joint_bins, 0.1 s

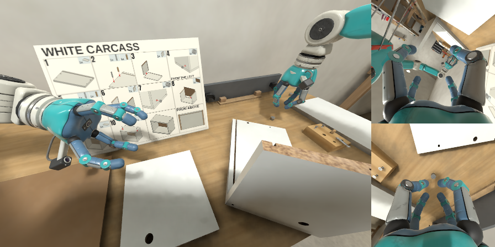R joints 62 47 -70 65 81 -75 9, 554 -333 81, 1 0 -100, 94 34 1, 28, tips 0 -21 123, 21 0 123, 0 21 123, -21 0 123. L joints 53 66 -91 115 -5 27 44, 310 109 155, -9 -95 -30, 20 28 -94, 86, tips 0 50 123, 49 0 123, 0 -50 123, -50 0 123. Torso joints 524. Base. Head 2 42. Camera 160 3 324, 74 3 -67, 3 -100 0

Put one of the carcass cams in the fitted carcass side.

127 127 128 126 127 129 132 56 128 128 128 128 128 128 128 128 128 128 128 128 128 128 128 128 128 128 128 174 128 128 128 128 128 128 128 128 128 128 128 128 128 128 128 128 128 128
